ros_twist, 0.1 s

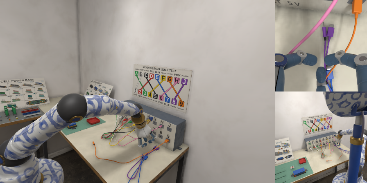R 629 -213 63, 42 -4 -91, -38 -91 -13, 16, tips 0 -16 132, 14 7 132, -14 8 132. Base. Camera 30 -677 561, 70 67 -24, 70 -71 6

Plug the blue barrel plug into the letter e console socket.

twist: {linear: {x: 0.000, y: 0.000, z: 0.000}, angular: {x: 0.00, y: 0.00, z: 0.00}}
gripper: {position: 0.010}
thumb: {thumb_x: 0.000, thumb_y: 0.000, thumb_z: 0.000}
index: {index_x: 0.000, index_y: 0.000, index_z: 0.000}
middle: {middle_x: 0.058, middle_y: -0.035, middle_z: -0.045}
cmd_vel: {linear: {x: 0.000, y: 0.000}, angular: {z: 0.00}}
